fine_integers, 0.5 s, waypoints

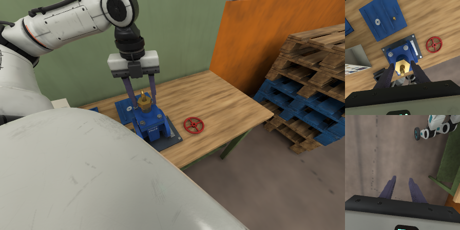R 382 -588 1128, 0 0 -100, 40 92 0, 45. L 309 338 1036, 0 0 -100, 79 -61 0, 60. Base. Head 40 49. Camera 130 51 1326, 50 43 -75, 64 -76 0
38171,-58773,112757,6429,30706,0,4544,30918,33783,103606,28187,13798,-19,5962,0,0,0,7004,8501

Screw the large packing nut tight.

38164,-58785,112769,6429,30703,3,4544,30917,33762,103604,17283,26218,6,5962,-1,1,0,6996,8501
